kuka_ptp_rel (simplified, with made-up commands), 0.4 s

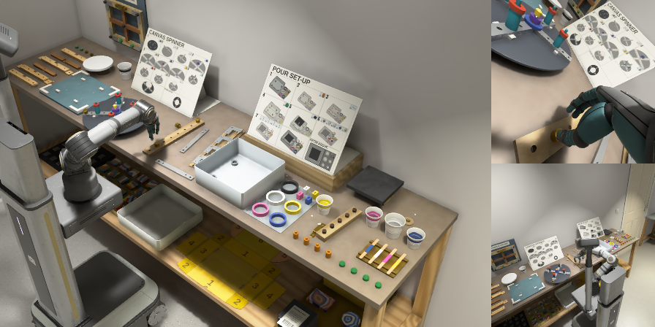R joints -62 -49 -67 125 -28 48 -25, 389 -69 914, -1 1 -100, 86 51 0, 31, tips 12 18 105, 20 61 105, 5 61 105. Torso joints 417. Base. Camera -814 -1631 2248, 60 52 -61, 66 -75 -1

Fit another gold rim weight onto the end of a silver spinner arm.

PTP_REL {A1 0.43, A2 -0.58, A3 -1.27, A4 0.32, A5 -0.60, A6 -0.68, A7 -1.04}
GRIP(30.9)
